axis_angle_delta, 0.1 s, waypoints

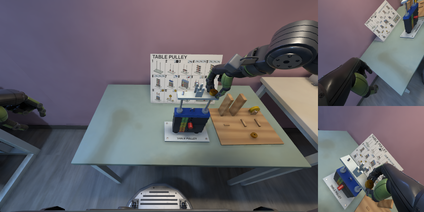R 422 -201 294, -1 0 -100, 95 32 -1, 20, tips 14 29 124, 24 65 125, 6 64 124, -10 40 64, -21 40 57. L 310 396 277, 0 -1 -100, -90 43 -1, 23, tips 15 -20 125, 15 -74 125, 6 -43 74, -10 -40 66, -21 -39 60. Base. Head 0 49. Camera 98 0 584, 66 0 -75, 0 -100 0

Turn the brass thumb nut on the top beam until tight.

right position: 0.1 0.2 0.1; rotation: -0.01 0.00 -1.00 36.2; gripper: 0.5; thumb: 0.4 2.5 -0.9; index: -0.2 -1.3 -0.4; middle: 0.0 -1.1 -0.5; ring: 0.0 0.0 -0.3; little: 0.0 0.0 -0.3
left position: 0.1 0.1 -0.1; rotation: -0.73 0.67 -0.16 0.4; gripper: 2.4; thumb: 0.0 0.0 0.0; index: 0.0 0.0 0.0; middle: 0.0 0.0 0.0; ring: 0.0 0.0 -0.1; little: 0.0 0.0 0.0
base: 0.0 0.0 0.0
head: 0.2 -0.3
